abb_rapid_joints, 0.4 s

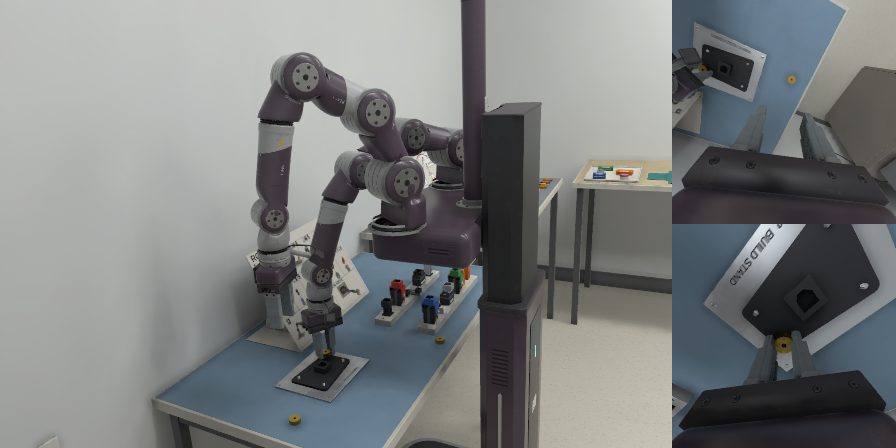R joints -58 71 29 58 0 23 91, 288 182 31, 0 -1 -100, 54 84 -1, 23. L joints 53 20 28 121 2 12 -43, 233 415 250, 0 -1 -100, -20 98 -1, 48. Torso joints 780. Base. Camera -429 1262 762, 50 -82 -29, -87 -49 -8
T_ROB_R: MoveAbsJ [-58.3,71.3,28.8,57.7,0.0,22.6,91.2], vmax, fine, tool0;
T_ROB_R: g_MoveTo 23.3;
T_ROB_L: MoveAbsJ [52.6,20.2,27.8,120.6,1.6,11.5,-42.7], vmax, fine, tool0;
T_ROB_L: g_MoveTo 48.4;
Set_torso [780.3];
Set_base [0.0,0.0,0.0];

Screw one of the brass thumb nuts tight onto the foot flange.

T_ROB_R: MoveAbsJ [-58.5,70.8,29.0,58.0,-0.8,22.8,144.6], vmax, fine, tool0;
T_ROB_R: g_MoveTo 6.4;
T_ROB_L: MoveAbsJ [52.6,20.2,27.9,120.7,1.6,11.4,-42.6], vmax, fine, tool0;
